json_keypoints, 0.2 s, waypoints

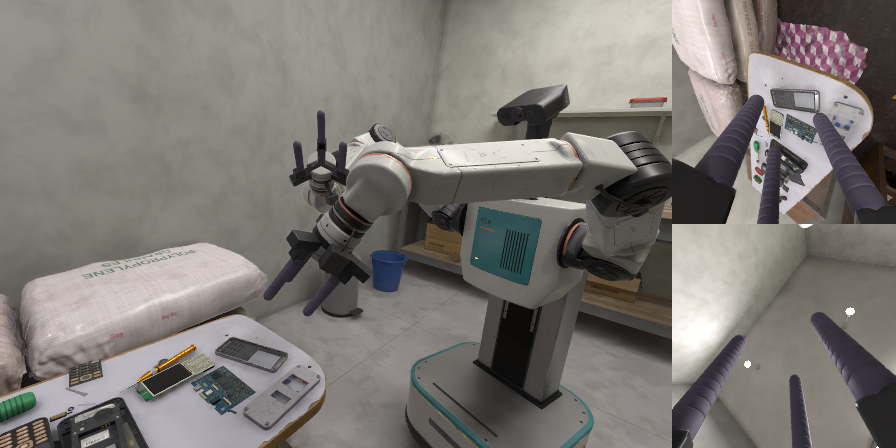R 719 -71 385, 42 68 60, -62 70 -36, 88. L 835 63 122, 38 -41 -83, -57 60 -56, 68. Camera 1034 517 361, -51 -83 -23, -86 51 6
{"right": {"points": [668.9, -152.9, 312.1, 752.4, -109.2, 403.9, 685.9, -33.8, 365.3]}, "left": {"points": [790.0, 112.5, 221.2, 810.2, 89.4, 97.0, 860.3, 36.1, 146.5]}}

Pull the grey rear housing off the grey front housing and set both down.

{"done": true}
